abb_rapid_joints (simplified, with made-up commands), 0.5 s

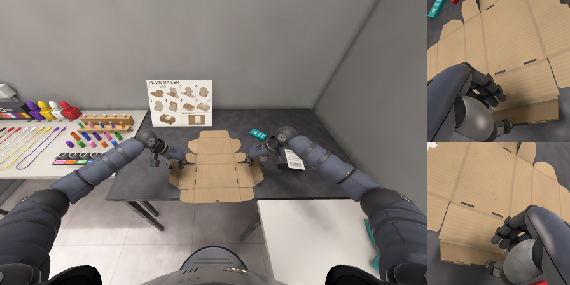R joints 43 44 -53 91 75 -71 -41, 515 -209 75, -5 -18 -98, 28 94 -18, 23, tips 15 28 124, 21 65 126, 4 65 125, -12 66 122, -28 68 109. L joints 43 43 -55 95 71 -69 -33, 504 182 74, -6 17 -98, -33 93 18, 24, tips 15 -26 125, 21 -65 125, 4 -65 125, -12 -66 122, -28 -68 109. Torso joints 812. Base. Head 0 48. Camera 126 0 672, 67 0 -74, 0 -100 0
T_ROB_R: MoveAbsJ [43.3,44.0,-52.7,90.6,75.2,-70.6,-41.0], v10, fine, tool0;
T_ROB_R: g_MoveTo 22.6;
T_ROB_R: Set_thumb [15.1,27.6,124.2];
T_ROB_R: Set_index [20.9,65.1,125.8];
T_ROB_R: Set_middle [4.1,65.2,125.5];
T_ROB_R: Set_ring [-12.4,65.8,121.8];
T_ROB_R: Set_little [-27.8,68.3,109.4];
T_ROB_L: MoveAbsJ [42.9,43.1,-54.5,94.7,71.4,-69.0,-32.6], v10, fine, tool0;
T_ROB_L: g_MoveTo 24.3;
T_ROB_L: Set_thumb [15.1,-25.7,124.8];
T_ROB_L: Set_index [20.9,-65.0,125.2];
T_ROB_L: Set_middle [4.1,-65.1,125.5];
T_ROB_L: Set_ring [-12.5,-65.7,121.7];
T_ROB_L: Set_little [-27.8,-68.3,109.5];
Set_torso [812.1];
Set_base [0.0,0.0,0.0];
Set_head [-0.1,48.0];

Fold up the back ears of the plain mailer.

T_ROB_R: MoveAbsJ [38.5,41.8,-42.6,77.3,94.5,-63.2,-63.8], v150, fine, tool0;
T_ROB_R: g_MoveTo 16.3;
T_ROB_R: Set_thumb [15.8,31.9,124.2];
T_ROB_R: Set_middle [4.1,65.6,125.5];
T_ROB_R: Set_little [-27.7,68.2,109.4];
T_ROB_L: MoveAbsJ [36.8,42.8,-44.6,83.9,90.5,-57.8,-55.4], v100, fine, tool0;
T_ROB_L: g_MoveTo 15.3;
T_ROB_L: Set_thumb [16.2,-32.5,123.4];
T_ROB_L: Set_index [21.0,-64.2,125.2];
T_ROB_L: Set_middle [4.1,-65.4,125.5];
T_ROB_L: Set_little [-27.7,-68.2,109.4];
Set_base [0.1,0.0,0.0];
